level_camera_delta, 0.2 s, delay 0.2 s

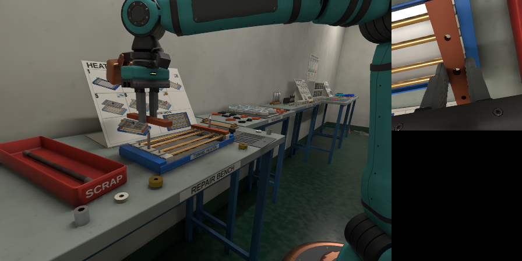R -119 96 493, 0 100 0, -63 0 -78, 23. Camera 217, 1 25 97, 100 -3 0

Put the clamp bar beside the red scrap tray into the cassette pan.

R501542499500500500477
